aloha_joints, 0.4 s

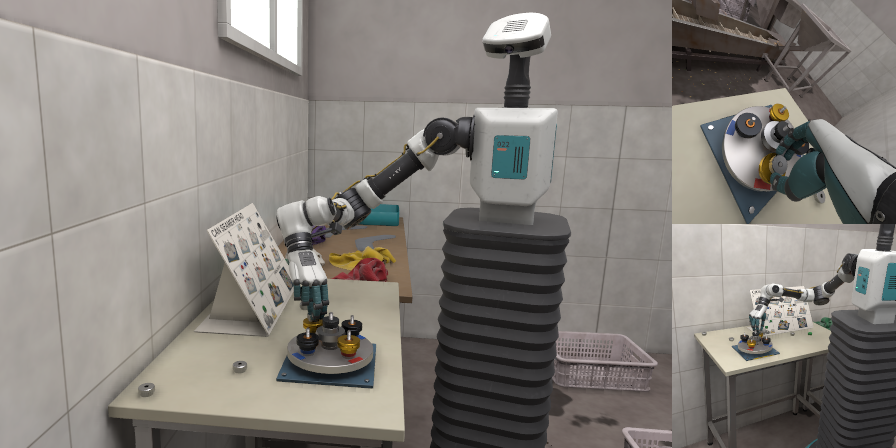R joints 4 49 102 71 -71 -36, 433 -387 953, -1 0 -100, 73 69 -1, 26, tips 15 26 124, 24 67 125, 6 67 125, -10 40 66, -21 39 59. Torso joints 450. Base. Camera 1445 43 1379, -92 -35 -20, -36 93 2
[0.072, 0.861, 1.773, 1.247, -1.247, -0.625, 0.27, 0.015, 0.026, 0.124, 0.024, 0.067, 0.125, 0.006, 0.067, 0.125, -0.010, 0.040, 0.066, -0.021, 0.039, 0.059, 0.450, 0.000, 0.000, 0.000]

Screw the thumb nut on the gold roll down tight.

[0.380, 0.702, 1.441, 1.329, -1.753, -1.341, 0.11, 0.016, 0.030, 0.123, 0.023, 0.063, 0.125, 0.006, 0.064, 0.125, -0.010, 0.040, 0.066, -0.021, 0.039, 0.059, 0.450, 0.000, 0.000, 0.000]
